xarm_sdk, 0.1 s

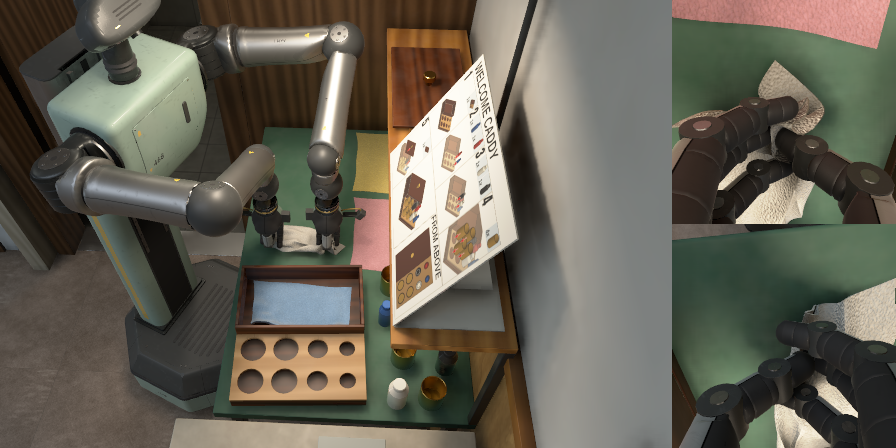R 343 39 837, -1 1 -100, -40 92 2, 0, tips 0 11 138, 23 4 142, 0 20 149, -23 -6 141. L 476 109 835, -1 1 -100, 41 -91 -1, 0, tips 0 3 142, 23 0 143, 0 -15 147, -23 3 143. Base. Camera 908 -696 2065, -28 55 -78, 89 45 0
right.set_servo_cartesian([342.9, 39.1, 836.9, 179.1, -0.2, -156.7])
right.set_gripper_position(0)
right.move_thumb(0.0, 10.9, 138.2)
right.move_index(23.0, 4.4, 141.9)
right.move_middle(0.0, 20.1, 148.7)
right.move_ring(-23.0, -5.9, 141.1)
left.set_servo_cartesian([475.6, 108.8, 834.6, -179.5, 0.1, 24.1])
left.set_gripper_position(1)
left.move_thumb(0.0, 3.2, 141.8)
left.move_index(23.0, -0.4, 143.4)
left.move_middle(0.0, -14.6, 146.7)
left.move_ring(-23.0, 2.6, 143.4)
base.move(0.0, 0.0, 0.0)

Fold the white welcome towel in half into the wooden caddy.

right.set_servo_cartesian([344.6, 36.0, 833.8, 179.0, -0.2, -156.7])
right.move_thumb(0.0, 19.8, 130.3)
right.move_index(23.0, 5.3, 142.0)
right.move_middle(0.0, -1.8, 140.5)
right.move_ring(-23.0, -6.2, 140.9)
left.set_servo_cartesian([477.6, 104.1, 831.4, -179.6, 0.0, 24.1])
left.set_gripper_position(4)
left.move_thumb(0.0, -5.7, 137.0)
left.move_index(23.0, 1.2, 142.7)
left.move_middle(0.0, -2.7, 142.7)
left.move_ring(-23.0, 3.0, 143.1)
base.move(0.0, -0.1, 0.0)
